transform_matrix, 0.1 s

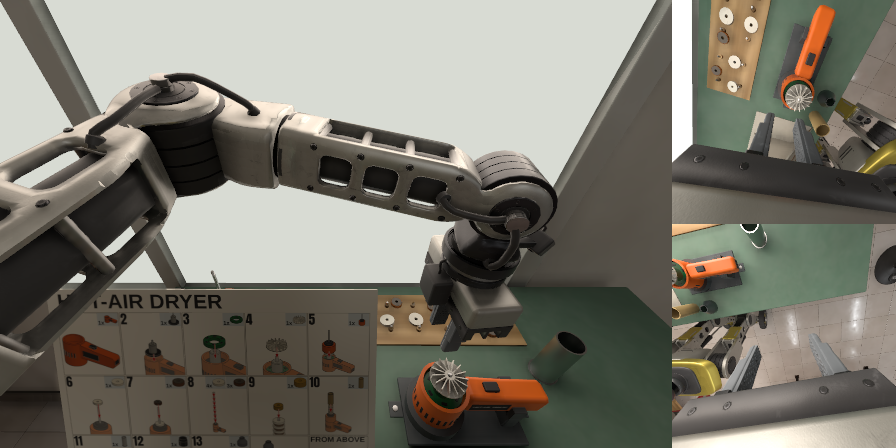R 221 -411 1132, 0 1 -100, 21 -98 -1, 67. L 347 -96 1029, 0 0 -100, -97 -24 0, 28. Base. Head 9 37. Camera 125 14 1358, 79 13 -61, 16 -99 0
right matrix: 0.977 0.213 -0.004 0.221 0.213 -0.977 0.007 -0.411 -0.002 -0.008 -1.000 1.132; gripper: 0.067
left matrix: 0.244 -0.970 0.004 0.347 -0.970 -0.244 -0.004 -0.096 0.005 -0.003 -1.000 1.029; gripper: 0.028
base: 0.000 0.000 0.000
head: 0.163 0.651

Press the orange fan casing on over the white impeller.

right matrix: 0.977 0.213 -0.004 0.221 0.213 -0.977 0.007 -0.411 -0.003 -0.007 -1.000 1.132
left matrix: 0.244 -0.970 0.000 0.377 -0.970 -0.244 -0.001 -0.058 0.001 0.000 -1.000 1.051
